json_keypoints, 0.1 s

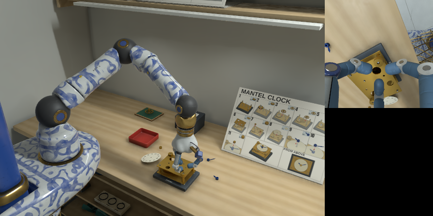R 293 -386 97, -1 0 -100, -51 86 1, 26, tips 0 -21 132, 17 10 132, -18 11 132. Base. Camera -446 -791 766, 74 50 -45, 56 -83 0
{"arm": {"points": [294.5, -386.9, 216.7, 304.9, -406.0, 96.5, 281.6, -366.9, 96.9], "thumb": [0.0, -21.0, 132.5], "index": [17.5, 10.5, 132.1], "middle": [-18.0, 10.6, 132.1]}, "base": [0.0, 0.0, 0.000]}

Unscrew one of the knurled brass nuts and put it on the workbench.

{"arm": {"points": [294.5, -385.9, 209.6, 305.2, -405.6, 89.6, 281.7, -366.7, 89.7], "thumb": [0.0, -20.8, 131.9], "index": [17.7, 10.7, 132.3], "middle": [-18.4, 10.8, 132.3]}}
